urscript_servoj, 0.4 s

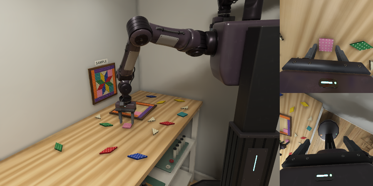R joints 164 11 -109 108 -57 68 -164, 306 27 471, 0 0 -100, 0 -100 0, 110. L joints 62 124 -113 106 -41 3 61, 95 588 34, 0 0 -100, 15 99 0, 59. Torso joints 765. Base. Camera -807 433 528, 94 8 -33, 7 -100 -4
servoj([2.8654, 0.1993, -1.8986, 1.8919, -0.9876, 1.1792, -2.8619]) # right
rq_move(0) # right
servoj([1.0886, 2.1691, -1.9765, 1.8423, -0.7235, 0.0583, 1.0617]) # left
rq_move(118) # left
set_torso([0.765])
set_base([0.000, 0.000, 0.0000])

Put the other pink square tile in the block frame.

servoj([2.8656, 0.2002, -1.8978, 1.8931, -0.9877, 1.1788, -2.8612]) # right
servoj([1.0871, 2.1720, -1.9816, 1.8450, -0.7187, 0.0579, 1.0584]) # left
set_base([0.000, 0.000, 0.0003])
